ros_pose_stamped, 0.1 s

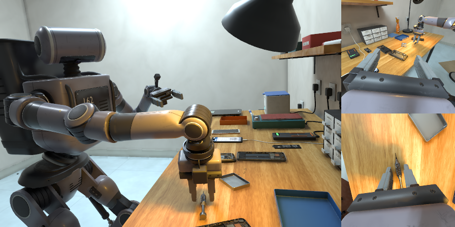R 615 -286 26, -5 30 -95, 99 16 0, 32. L 403 196 203, 71 -69 -15, -71 -68 -20, 94. Camera 729 -835 339, -30 94 -18, 95 29 -9
right_pose: {position: {x: 0.6155, y: -0.2857, z: 0.0262}, orientation: {x: -0.642, y: -0.751, z: -0.100, w: 0.117}}
right_gripper: {position: 0.0322}
left_pose: {position: {x: 0.4027, y: 0.1960, z: 0.2032}, orientation: {x: 0.670, y: -0.356, z: 0.625, w: 0.185}}
left_gripper: {position: 0.0940}

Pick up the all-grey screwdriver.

right_pose: {position: {x: 0.6155, y: -0.2857, z: 0.0242}, orientation: {x: -0.643, y: -0.751, z: -0.101, w: 0.117}}
